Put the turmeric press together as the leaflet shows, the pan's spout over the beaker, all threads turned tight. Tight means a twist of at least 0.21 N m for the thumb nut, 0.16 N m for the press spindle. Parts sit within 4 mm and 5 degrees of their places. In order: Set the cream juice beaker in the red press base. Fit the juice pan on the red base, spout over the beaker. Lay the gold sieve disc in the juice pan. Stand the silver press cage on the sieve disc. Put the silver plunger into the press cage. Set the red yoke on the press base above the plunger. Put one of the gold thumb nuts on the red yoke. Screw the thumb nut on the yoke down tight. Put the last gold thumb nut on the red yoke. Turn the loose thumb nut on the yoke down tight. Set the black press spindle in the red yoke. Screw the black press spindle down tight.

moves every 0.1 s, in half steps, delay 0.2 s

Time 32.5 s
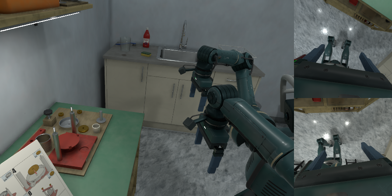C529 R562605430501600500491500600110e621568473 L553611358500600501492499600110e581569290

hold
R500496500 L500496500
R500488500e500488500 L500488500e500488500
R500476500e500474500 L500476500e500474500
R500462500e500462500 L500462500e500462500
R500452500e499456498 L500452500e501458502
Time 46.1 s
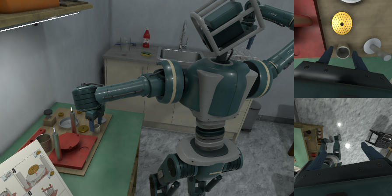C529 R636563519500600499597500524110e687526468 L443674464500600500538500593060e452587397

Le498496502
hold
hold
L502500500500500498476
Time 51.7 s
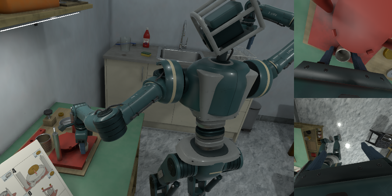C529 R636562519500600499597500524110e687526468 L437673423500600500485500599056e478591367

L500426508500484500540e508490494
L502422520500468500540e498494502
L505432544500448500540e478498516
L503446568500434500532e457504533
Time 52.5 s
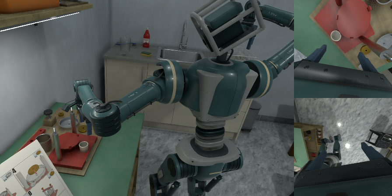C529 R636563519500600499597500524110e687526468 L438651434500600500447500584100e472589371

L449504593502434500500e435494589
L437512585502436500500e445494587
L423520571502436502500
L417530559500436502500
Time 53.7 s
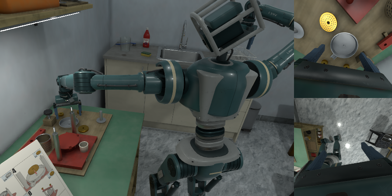C529 R636562519500600499597500524110e687526468 L402666475501600500409501458109e445583421

hold
hold
hold
L500504500500498500500
L500510500500496500500
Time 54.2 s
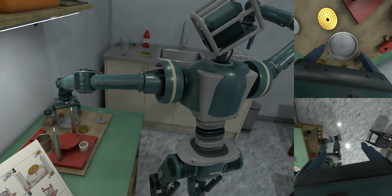C529 R636562519500600499597500524110e687526468 L401668475500600501412500452109e445584422

L500522500500494500500
L500530498500494500500
L502532498
L500528498
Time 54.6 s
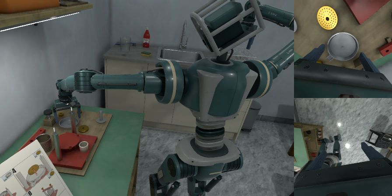C529 R636562519500600499597500524110e687526468 L401672475500600501414500450109e445584423

L500520500
L500514500
hold
hold
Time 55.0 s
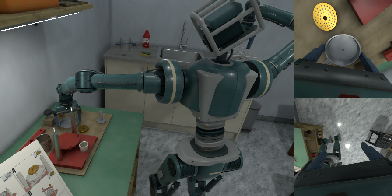C529 R636562519500600499597500524110e687526468 L401677475500600501414500449109e445585426

hold
L500500500500500500487
hold
hold
hold
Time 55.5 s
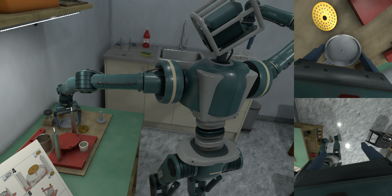C529 R636562519500600499597500524110e687526468 L401677475500600501414500449106e445586426

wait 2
L500490500
L500476500500502500500
L498448498500510500500
L496422494500518500500
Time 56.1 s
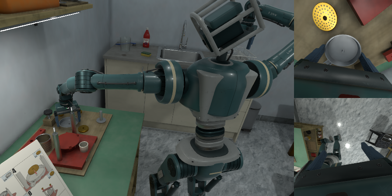C529 R635562519500600499597500524110e687526468 L401676475500600501414500449105e445585426

L490400484500526500500
L486394474500534500500
L479394460500540500500
L477400450498542498500
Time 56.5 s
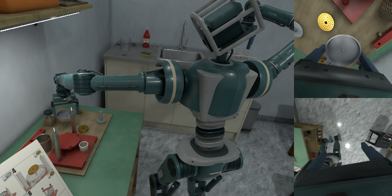C529 R636562519500600499597500524110e687526468 L400659472500600501407500462105e446583418

L477406438498542498500
L479412428498544500500
L489422418500550500500
L501430412500554500500e521520448
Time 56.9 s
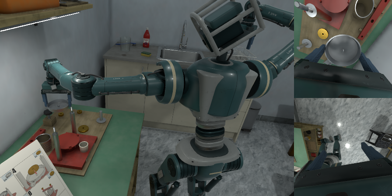C529 R636562519500600499597500524110e687526468 L395638461500600501400500493105e448583409

L521444408498556500500
L541462411498560500500
L561486415498564498500e551498411
L575508425500568498500e560476405
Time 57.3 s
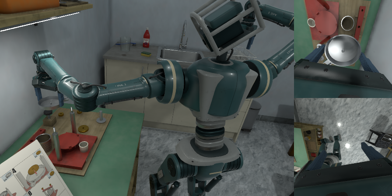C529 R635562519500600499597500524110e687526468 L397625442500600501405499532105e452587397

L577534441500568498500e563474415
L569558459500566498500e557496435
L548580475500552498500e539508459
L526592488500536498500e522512480
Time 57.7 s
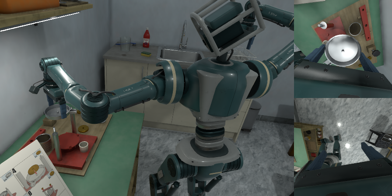C529 R636562519500600499597500524110e687526468 L412628428499600500431499572105e464585379

L512594494500518498500e508514494
L504584500e502514500
L500562500e500512502
L500540500
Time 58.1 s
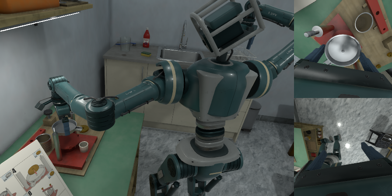C529 R635562519500600499597500524110e687526468 L417647425501600500449500586105e470587373

L500518500
hold
hold
hold
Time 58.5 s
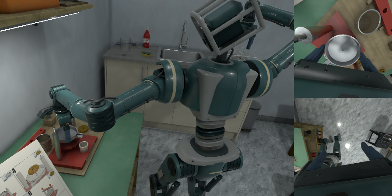C529 R635563519500600499597500524110e687526468 L417655425501600501449500586105e469589374

hold
L500504500
L502510500
L502518500
L502524500
L500526500
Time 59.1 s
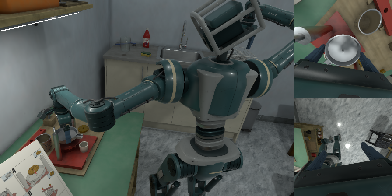C529 R636562519500600499597500524110e687526468 L417656425500600501449500586105e469589374

L500524500
L500516500
L500508500
L500504500
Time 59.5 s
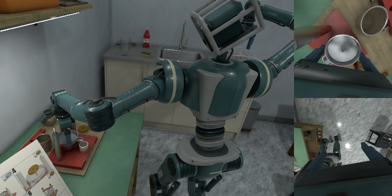C529 R636562519500600499597500524110e687526468 L417662425501600501449500586105e469589374

L500504500502500500500
hold
hold
L500504500502500500510
hold
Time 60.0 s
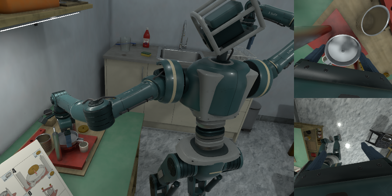C529 R636563519500600499597500524110e687526468 L417662425501600500449500586105e468589375

hold
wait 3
L502498498
L502488498
L500464500e508500492
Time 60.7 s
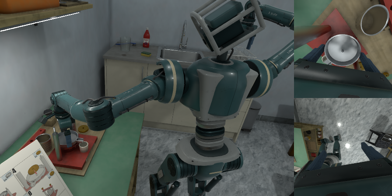C529 R636563519500600499597500524110e687526468 L417662426501600500449500586110e468589375

L500438502500496502466e508498492
L500416506500492502500e506492494
L502404514498488502500e498484500
L504406530498482502500e486480510
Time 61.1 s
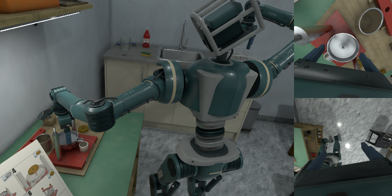C529 R636562519500600499597500524110e687526468 L417655426500600501448499585106e469589373

L509418548496478504500e474488524
L511448570496476504500
L513482586496476504500
L515522590496478502500
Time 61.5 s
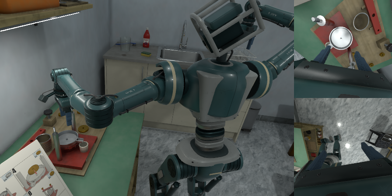C529 R636562519500600499597500524110e687526468 L418636431498600499438500579076e467586375

L515550588496482502500
L513570578498486502500
L513582570498488502500e467500557
L511590560500490502500e471504554
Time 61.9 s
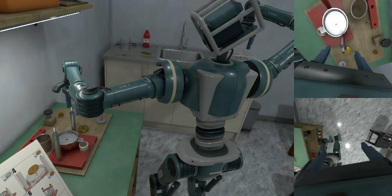C529 R636563519500600499597500524110e687526468 L421636447497600496427500569076e458583386

L509594550500492502500
L507592536500494502500
L506584526500494502500
L504562514
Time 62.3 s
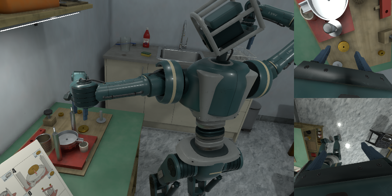C529 R636562519500600499597500524110e687526468 L423656462496600494421501562076e452583398

L502538506
L500516502
hold
hold
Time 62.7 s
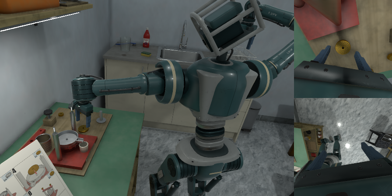C529 R636562519500600499597500524110e687526468 L424670466495600493420500559076e449583406

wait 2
L500508500
L500518500
L498530500
L498536500
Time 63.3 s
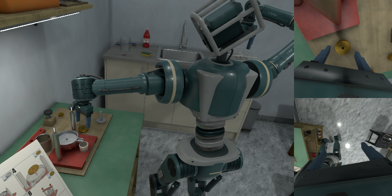C529 R636562519500600499597500524110e687526468 L424671466495600494420500560076e449583406

L500530500
L500520500
hold
hold
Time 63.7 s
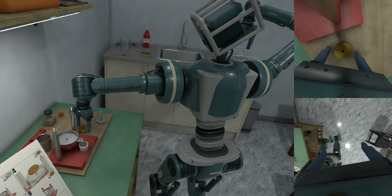C529 R636562519500600499597500524110e687526468 L424677466495600493420500559076e448584410

hold
L500500500500500500472
hold
hold
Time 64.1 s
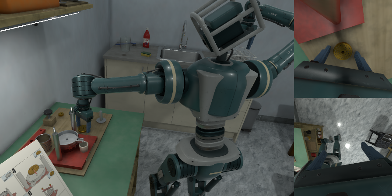C529 R636562519500600499597500524110e687526468 L424678466495600493420500559076e447584410

hold
hold
hold
hold
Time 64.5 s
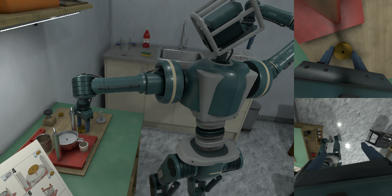C529 R636562519500600499597500524110e687526468 L424679466495600493420500559057e447584410

hold
L500492500500498500500
L504480498500496500500
L514458492500488500500
L528442482500478500500
L545434465500470500500e527500434
L561434451500464500500e535504421
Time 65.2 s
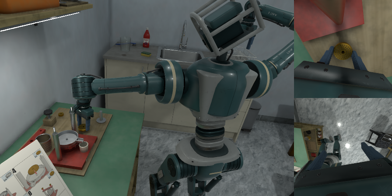C529 R635562519500600499597500524110e687526468 L424676466495600493418500558057e448583407

L567438439500464500500e545502411
L565444431500464498500e551500415
L549450421500462498500
L525452414500458498500
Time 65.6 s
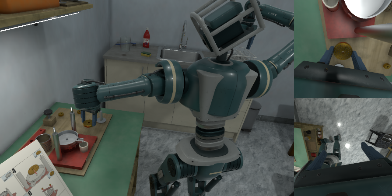C529 R635562519500600499597500524110e687526468 L436661456496600493406499535057e455583391

L489458414498456498500
L457468421498456498500e541500459
L427482435498458500500e520506482
L411494449500460500500e498506502
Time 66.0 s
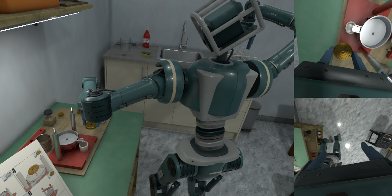C529 R636562519500600499597500524110e687526468 L442651439499600492400500506057e468582375

L409510463500460500500e482502516
L420524473498460502500e476506524
L444526483498468502500
L468520493500480502500
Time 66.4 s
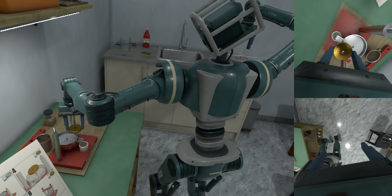C529 R636562519500600499597500524110e687526468 L425649428503600493403501476057e469583374

L488512496500490502500
hold
hold
hold
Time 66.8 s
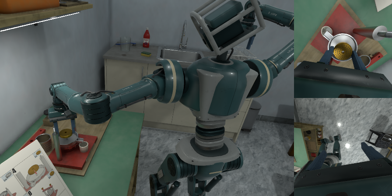C529 R635563519500600499597500524110e687525468 L417654425504600493408501460057e466584377

hold
L500506502
L500512502
L500520502
L500526502
